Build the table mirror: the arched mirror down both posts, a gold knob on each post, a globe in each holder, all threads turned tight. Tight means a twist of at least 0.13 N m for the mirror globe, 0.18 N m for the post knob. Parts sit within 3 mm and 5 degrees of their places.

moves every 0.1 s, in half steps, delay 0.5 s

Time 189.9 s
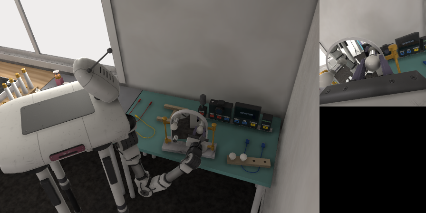C541 R536794536524500597590537477038e455857485

R501500498533498623500
R500500500534498626500
R500500500534498626500
R500500500533498623500
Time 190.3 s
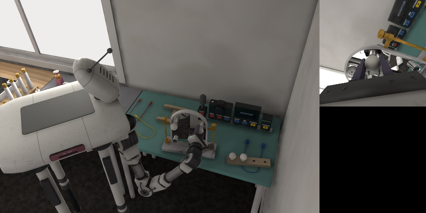C541 R536794536524500597531595492038e456856485

R500500500528500606500
R500500500523500587500
R502500501517500562500
R500500500511498541500
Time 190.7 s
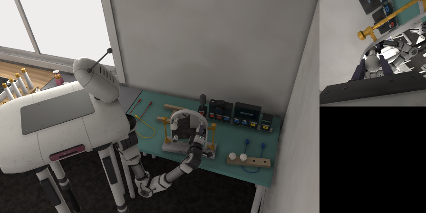C541 R536794536524500597450586512037e456856484

R500500500506498522500
R500500500503500510500
hold
hold
